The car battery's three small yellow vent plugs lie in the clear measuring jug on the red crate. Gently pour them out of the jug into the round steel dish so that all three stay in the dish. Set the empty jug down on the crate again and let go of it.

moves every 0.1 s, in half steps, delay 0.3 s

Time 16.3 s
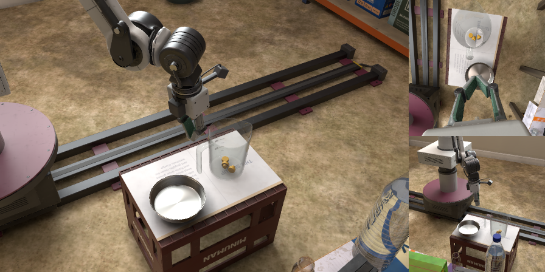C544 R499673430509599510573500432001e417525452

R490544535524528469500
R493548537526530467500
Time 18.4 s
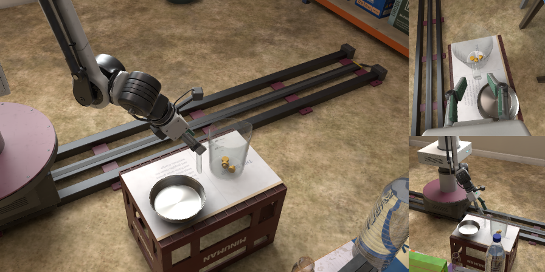C544 R500691441547584527549500413050e425539444

R506510503
hold
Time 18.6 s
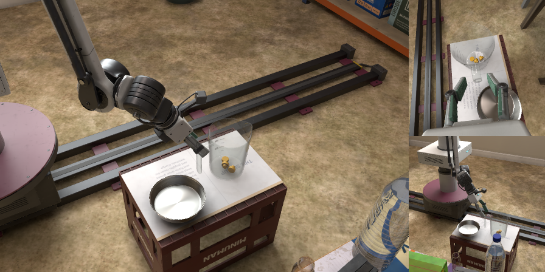C544 R502695443547584527550500413050e427542445

R500502502
R500502500500500500460
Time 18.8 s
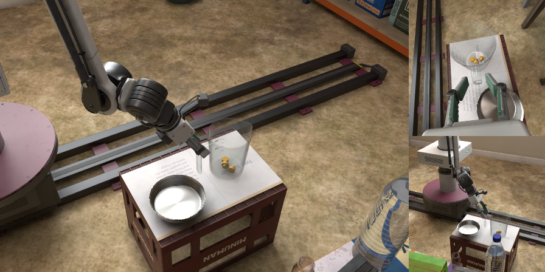C544 R503696443547584527550500413042e428544445

R500500500500500500460
R500500500500500500460
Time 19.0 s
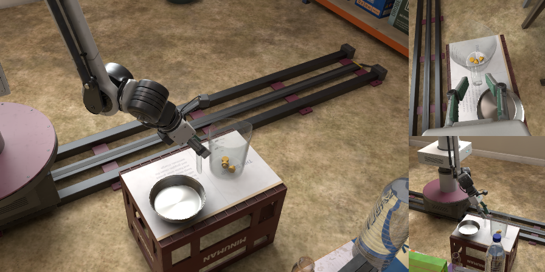C544 R504697443547584527550500413042e428545445

hold
hold
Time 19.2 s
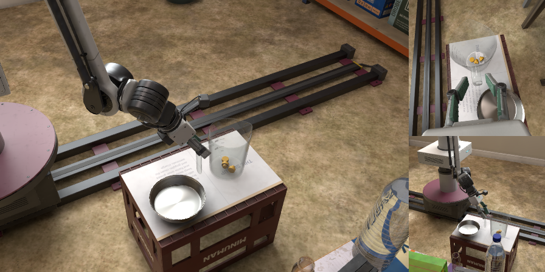C544 R504697443547584527550500413042e428545445

hold
hold
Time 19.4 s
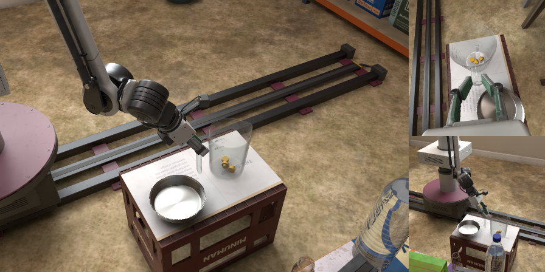C544 R504697443547584527550500413023e428545445

hold
R500486500
R500474500
R500464500
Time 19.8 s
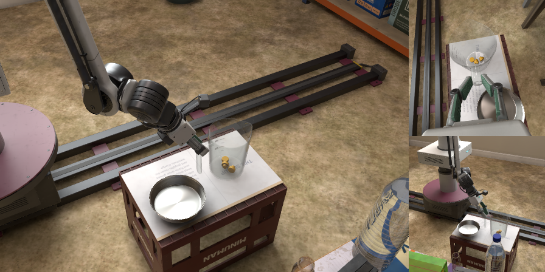C544 R504697443547584527550500413023e428545445

R500468498500498500500
R500476498
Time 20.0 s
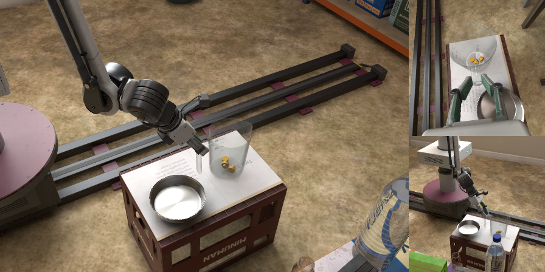C544 R504696443547584527550500413023e428545445

hold
hold
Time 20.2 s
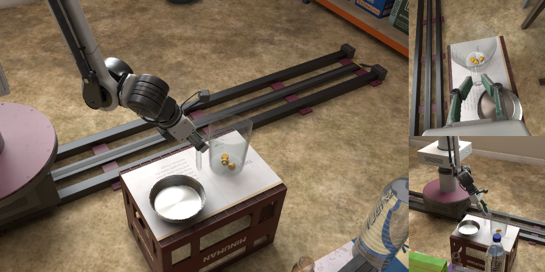C544 R504694444547584527550500413023e427542446

hold
R497486494497496504500
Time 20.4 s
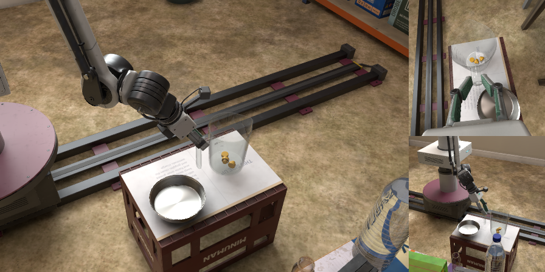C544 R504691443546585527551500414023e426540446

R492470487492490513500
R489452477487484522500
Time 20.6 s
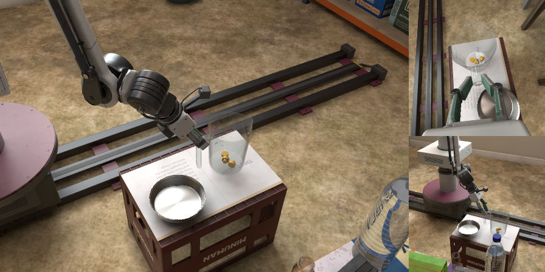C544 R504691443546584527551500414023e425539446

R484444470481478527500
R481436458476474531500
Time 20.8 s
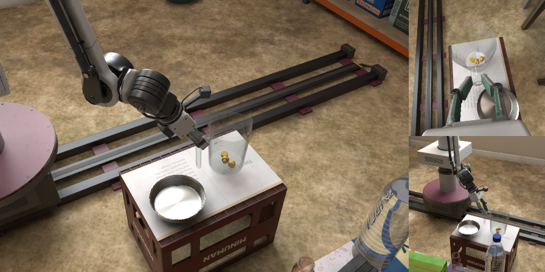C544 R504691443546585527551500414023e425539446

R476432451470470534500
R473430443468470534500
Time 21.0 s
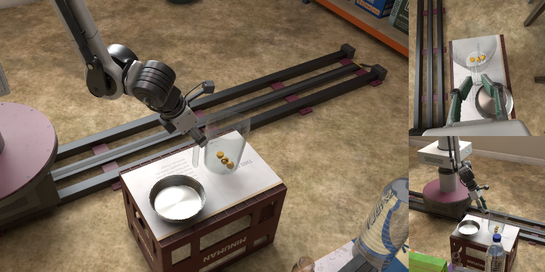C544 R502686441537590525556500417023e423535447

R472434437466468532500
R471442431464468531500
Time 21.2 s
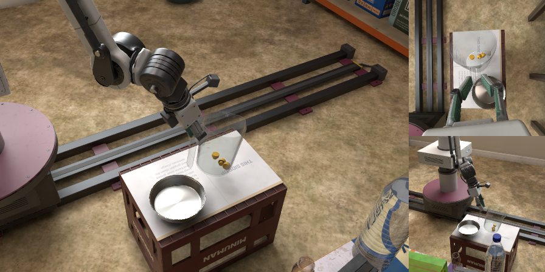C544 R501681437526594521563500422023e420530449

R471452429462468531500
R469466427461468529500
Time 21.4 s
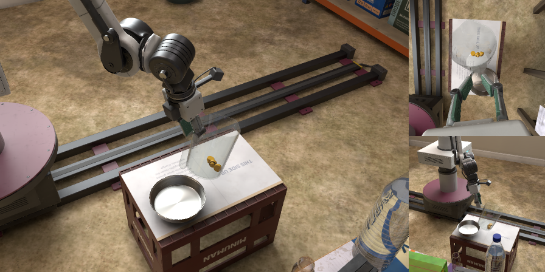C544 R498675432514598513570500428023e417526451

R471480427459468527500
R471494427457468526500
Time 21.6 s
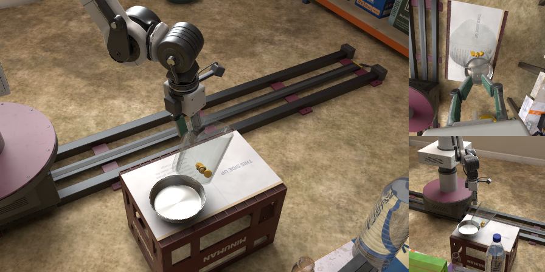C544 R496671428506600506575500434023e415523452

R473504431457468524500
R476516436454468522500
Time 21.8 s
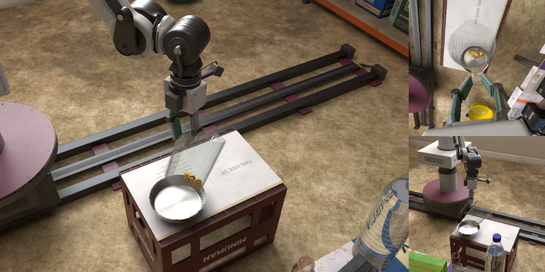C544 R493667420495600492582500443023e415522454

R479524442454468520500
R482534450454468516500
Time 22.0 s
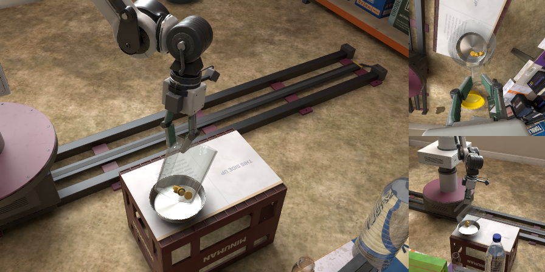C544 R490666414488597479587500451023e416522454

R485538458455470514500
R490538469459472511500
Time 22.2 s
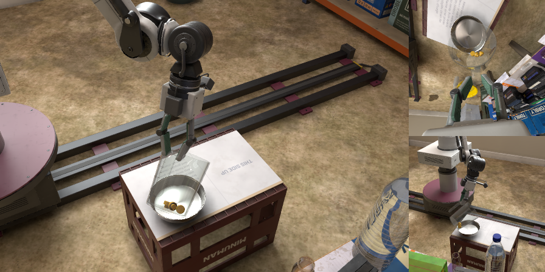C544 R488668408485592465591500459023e418524455

R494534481465476508500
R497528490473482507500
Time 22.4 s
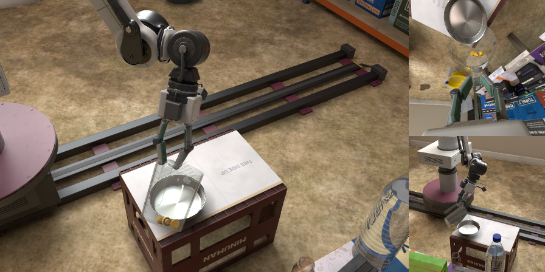C544 R487670404484586451595499468023e421528456

R499522494480486504500
R500514498488492503500
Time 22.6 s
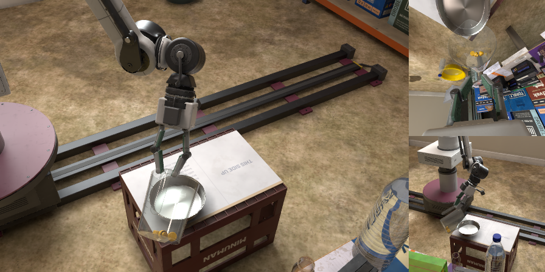C544 R486674401486579440597499476023e424532457

R500506500494496501500
hold
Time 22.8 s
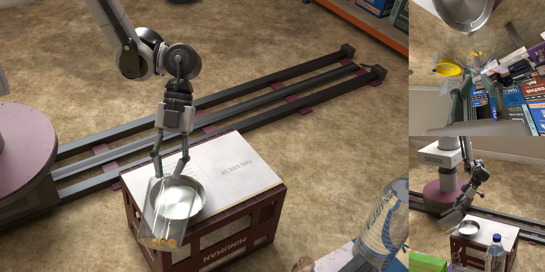C544 R485676401488574433598500482023e427536458

hold
R501502510492500501500
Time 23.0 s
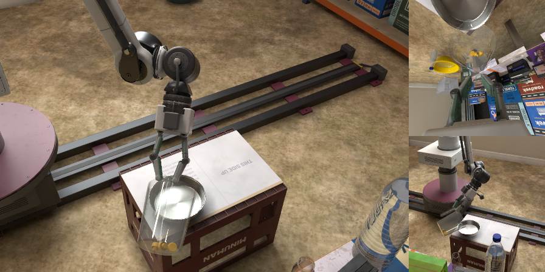C544 R485677400489572431599500484023e428538459

R502504520484500504500
R506508532474500505500
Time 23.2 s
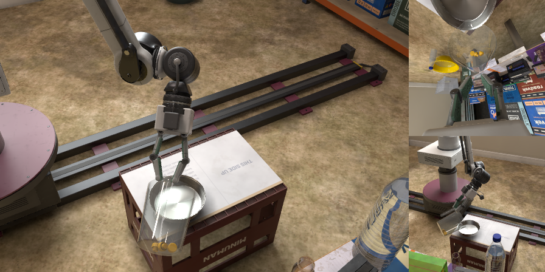C544 R485677400489571430599500484023e429538459

R507510539468500504500
R507514543466500504500
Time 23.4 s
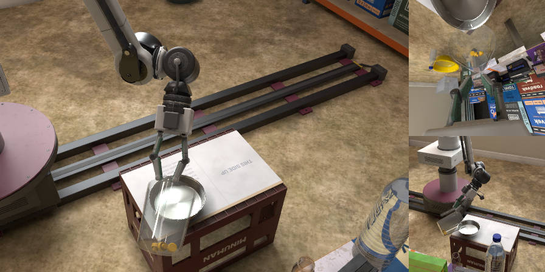C544 R485677401489570429599500484023e429538459

R505514544468500504500
R505514540470502506500
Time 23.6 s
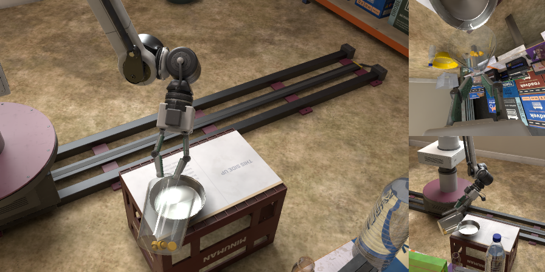C544 R486678404488564424599500484023e431541462

R504512536474500505500
R506512530478500503500
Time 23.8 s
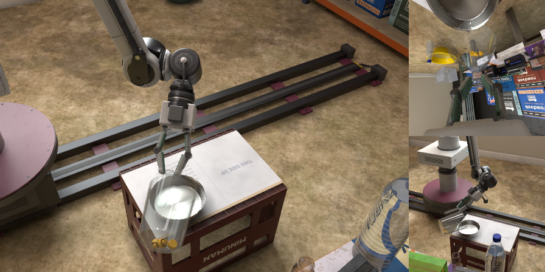C544 R487679407487555418599500484023e435546466

R505510526482500502500
R503508524484500502500
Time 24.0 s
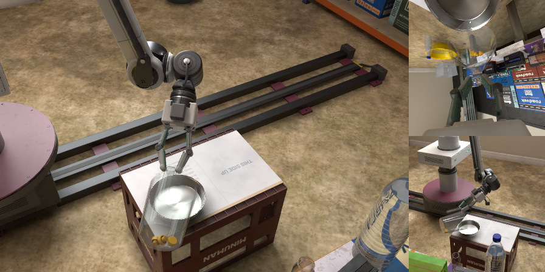C544 R487681411486548413599500484023e438551470

R503508522484500502500
R502508520486500502500
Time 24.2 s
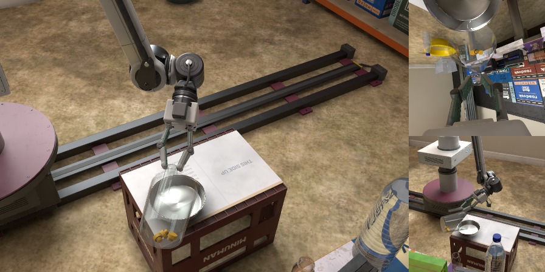C544 R487681413486544411599500484023e440556473

R502508520486500504500
R504508520486500504500
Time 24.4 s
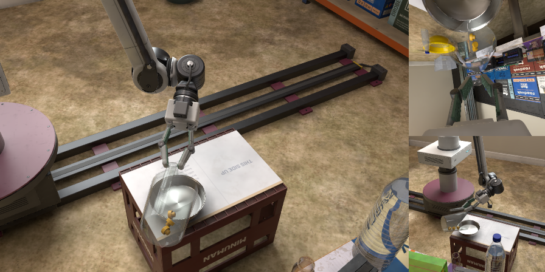C544 R488682415486539409599500484023e441559475

R504508518486500502500
R502508518486500502500
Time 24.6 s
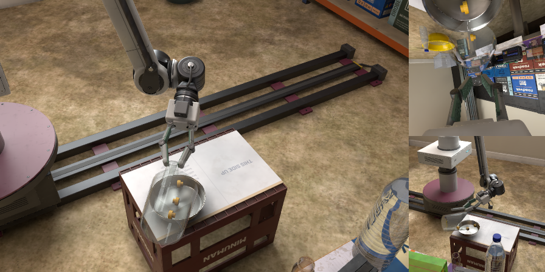C544 R488683417485534407599500484023e442562477

R502508520486500502500
R502508520486500502500
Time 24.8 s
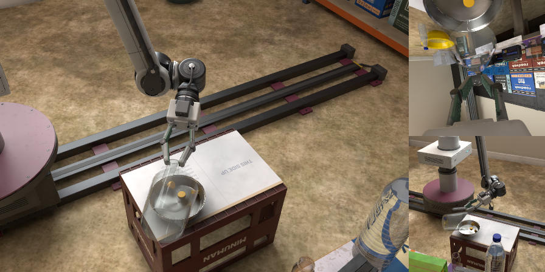C544 R488684419485530406599500484023e443565479

R502506518486500502500
R502504518486500502500
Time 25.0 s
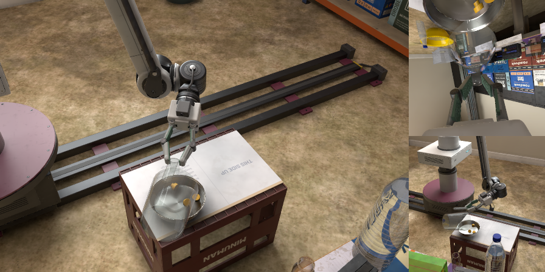C544 R489684420485526405599500484023e444568480

R502504516486500502500
R501504512
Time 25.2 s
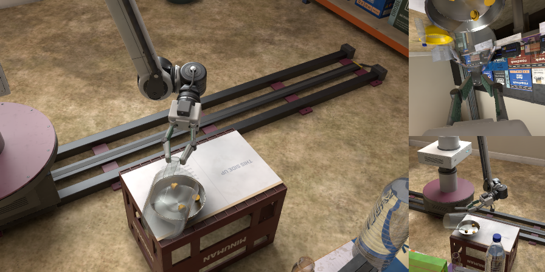C544 R489685422485523404599500484023e445571482

hold
R500500502
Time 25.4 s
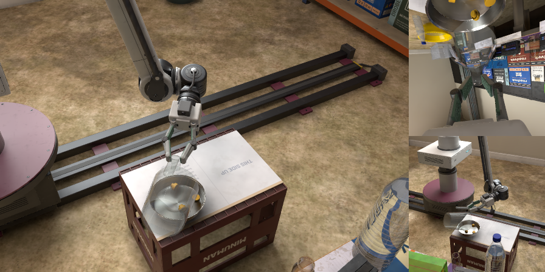C544 R489685423485519403599500484023e445574483

hold
hold
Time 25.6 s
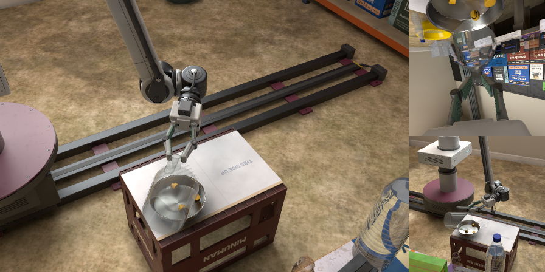C544 R489686424485516402599500484023e446576484

R500494500506504499500
R500486500514508498500
R500476502528514495500
R502468504535518494500
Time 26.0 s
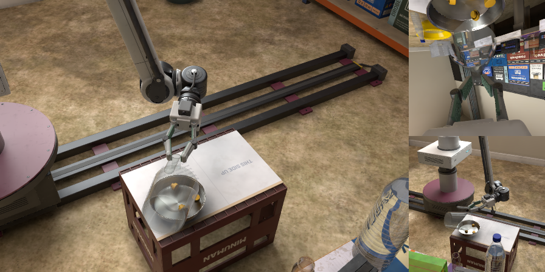C544 R489686425485516402599500484023e446577484

R505462507545520488500
R507458511551522486500
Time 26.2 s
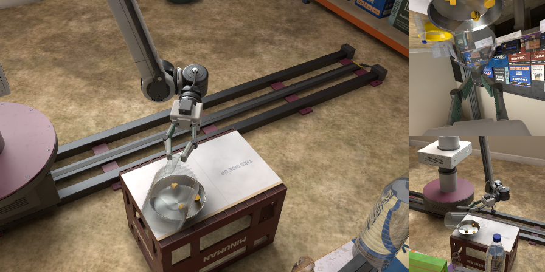C544 R489685425483519403598500482023e445574484

R510458517554524483500
R513460521554526481500
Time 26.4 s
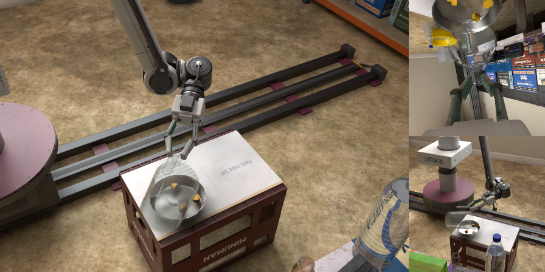C544 R489683425479529407597500477023e444567482

R515462522554526479500
R517462524553526475500
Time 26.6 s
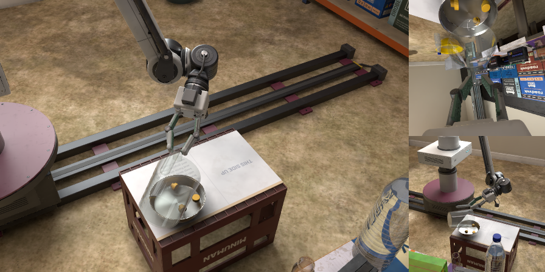C544 R490679426474544414596500471023e441557480

R519464526553526473500
R522466528551528471500
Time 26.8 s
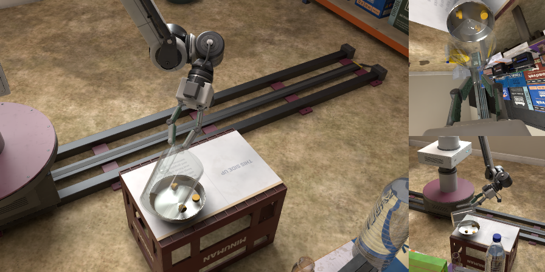C544 R491676427471559425593500464023e437548478

R524472527551528469500
R526478529548526466500
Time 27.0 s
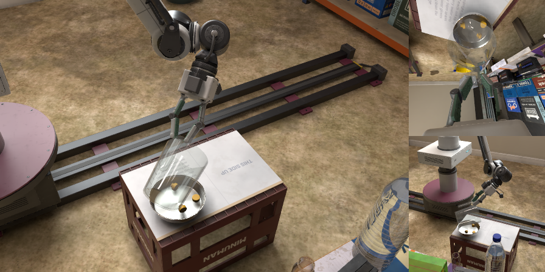C544 R492674429470569434591500458023e432540474

R526488527548526464500
R528498529546526462500
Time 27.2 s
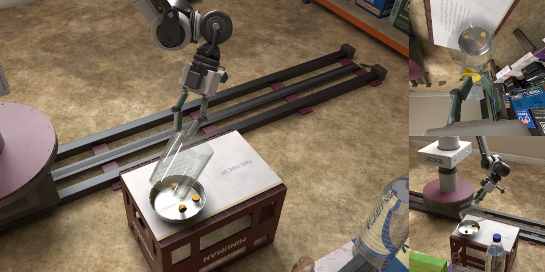C544 R494670432472583452586500449023e428534471

R528514527546526462500
R528528527545526460500
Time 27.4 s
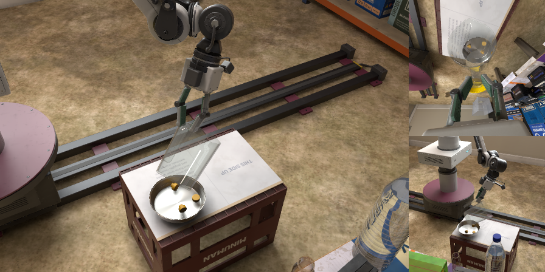C544 R496668434477592467582500442023e424529468

R525542525543526456500
R525552523541526455500
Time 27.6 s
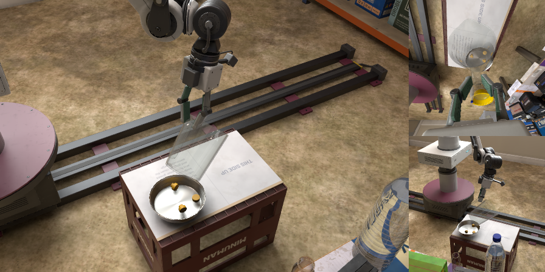C544 R498667436483596478578500438023e421525465

R523558521539526455500
R523564519536526453500
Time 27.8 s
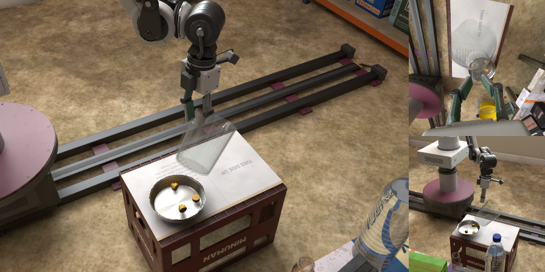C544 R500668439493599492573500432023e419524462

R520570516533526456500
R516576512529522458500
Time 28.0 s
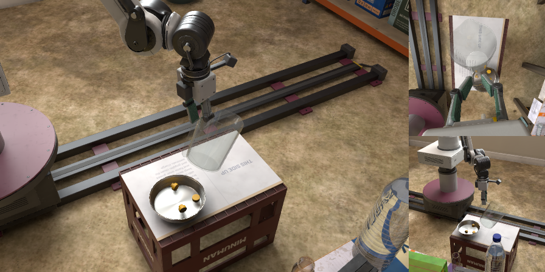C544 R503673441510599508566499425023e419525458

R511578507520516469500
R506576503513510478500
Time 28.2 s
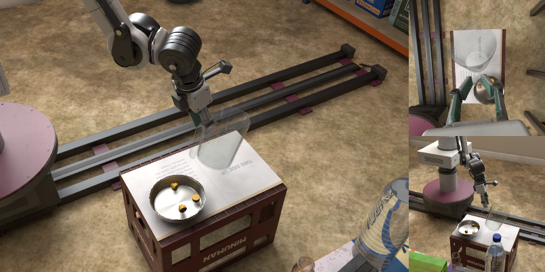C544 R505678443524596517560500420023e420528455

R502562502507506489500
R500546500
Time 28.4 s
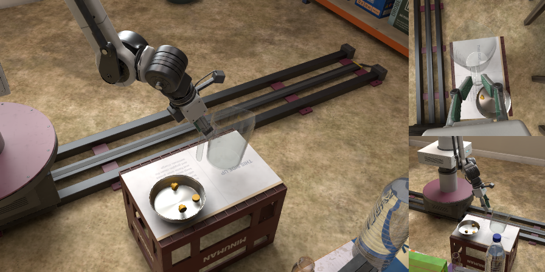C544 R507685445537590523554499416023e423533451

hold
R498510500
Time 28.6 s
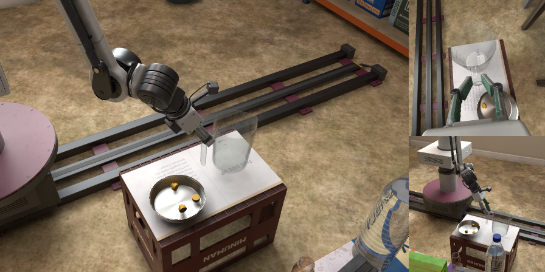C544 R508691445545585526551500414023e426540448

hold
R500502500
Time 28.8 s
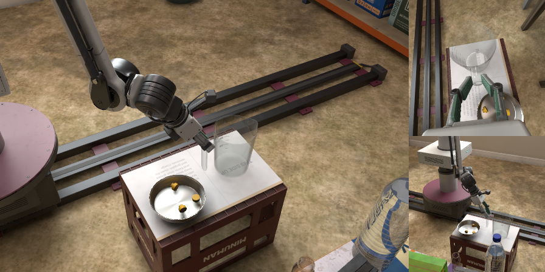C544 R508696445547584527550500413023e429544447

hold
hold
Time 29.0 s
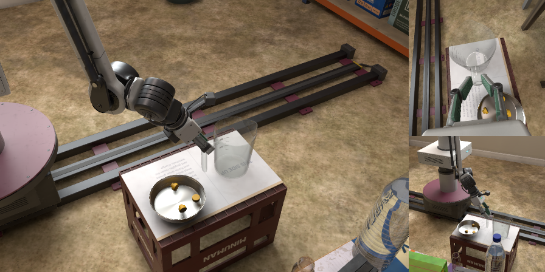C544 R507697445548584527549500413023e429545447

R500502500500500502512
hold
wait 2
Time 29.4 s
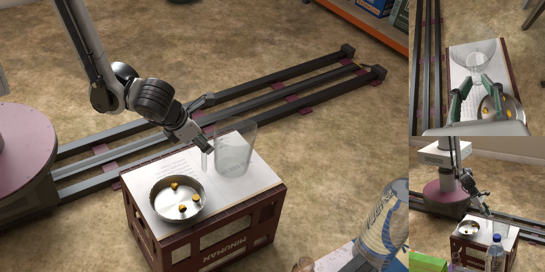C544 R507697445548584527549500413023e429545447

hold
hold
